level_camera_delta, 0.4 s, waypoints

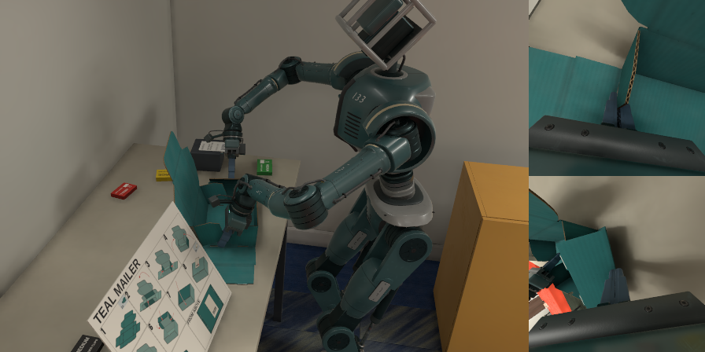R -83 920 1616, 1 84 -55, -3 55 84, 0. L -95 969 1312, -40 91 -2, -7 0 100, 2. Base. Camera 986, 1 49 87, 100 -3 0

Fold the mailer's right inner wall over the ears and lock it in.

R501482465477500499542 L500513499500500500498 B500500500
